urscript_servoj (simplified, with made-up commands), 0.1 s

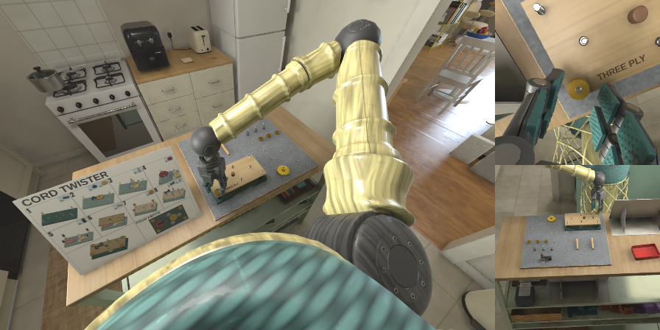R joints 116 51 53 138 -91 -68 129, 492 -175 1014, 0 0 -100, -73 -68 0, 42. Torso joints 749. Base. Head -36 50. Camera 112 -46 1593, 52 -38 -76, -59 -81 0
servoj([2.0208, 0.8961, 0.9302, 2.4114, -1.5907, -1.1790, 2.2550])
rq_move(160)
set_torso([0.749])
set_base([0.000, 0.000, 0.0000])
set_head([-0.6290, 0.8678])

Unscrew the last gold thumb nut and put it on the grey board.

servoj([1.9787, 0.8913, 0.9199, 2.4055, -1.6415, -1.1640, 2.2703])
set_torso([0.750])
set_base([0.000, 0.000, -0.0001])
